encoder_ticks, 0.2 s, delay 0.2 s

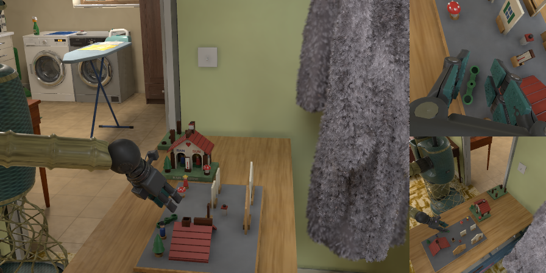R joints 142 68 30 103 129 43 -41, 759 -429 882, 40 49 -78, 78 -62 0, 36. Torso joints 474. Camera 901 -1570 1469, -3 94 -33, 100 2 -2
3659,2826,2390,3222,3519,2541,1583,36,474

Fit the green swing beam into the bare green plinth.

3620,2827,2391,3223,3515,2508,1567,36,474
